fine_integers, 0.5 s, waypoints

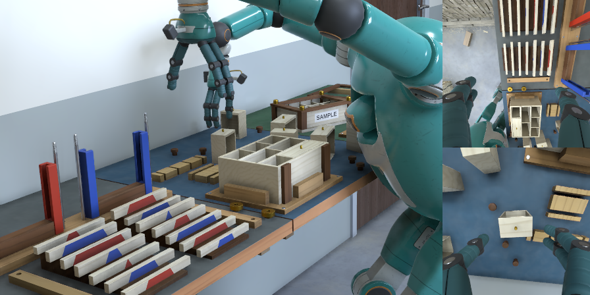R 457 -307 126, 0 0 -100, 56 83 0, 91, tips 0 -55 145, 12 53 146, -12 53 146. L 583 247 328, -1 0 -100, 63 -77 -1, 126, tips 0 75 145, 12 -74 147, -12 -74 147. Base. Camera 753 1672 598, -14 -95 -27, -99 16 -5
45679,-30675,12614,9279,29981,40,9076,0,-5469,14549,1151,5323,14634,-1152,5311,14633,58344,24707,32783,-29528,-10536,60,12610,0,7514,14545,1152,-7403,14656,-1151,-7403,14656,0,0,0

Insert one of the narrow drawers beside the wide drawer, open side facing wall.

45715,-30717,10209,9270,29986,59,7618,0,-4797,14553,1152,4472,14631,-1151,4459,14630,58343,24713,32781,-29530,-10539,62,12610,0,7514,14544,1152,-7403,14656,-1151,-7403,14656,-5,10,-2
